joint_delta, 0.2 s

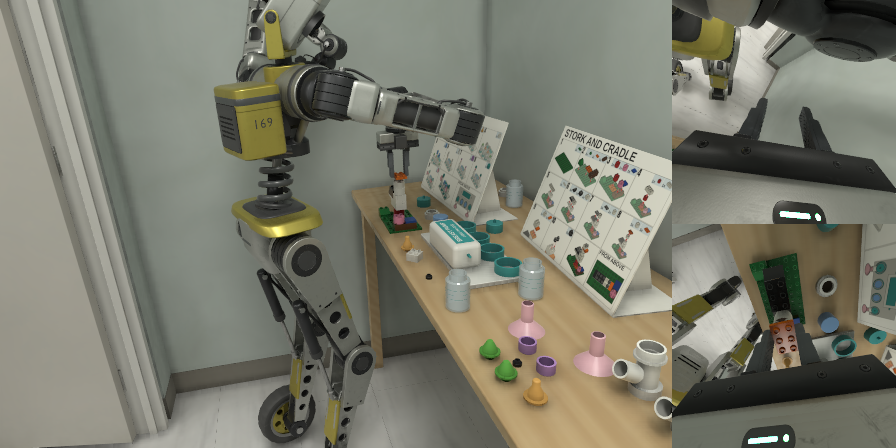R joints 70 22 -80 113 -107 99 21, 346 -33 162, 0 0 -100, 92 -39 0, 31. L joints 159 27 -136 138 -25 87 -116, 156 204 352, -49 38 -78, 9 92 39, 46. Torso joints 455. Base. Camera -495 -1153 552, 45 82 -36, 86 -51 -9

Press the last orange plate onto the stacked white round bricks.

R496501494499495493509490 L501501501500501501500500 B500500500
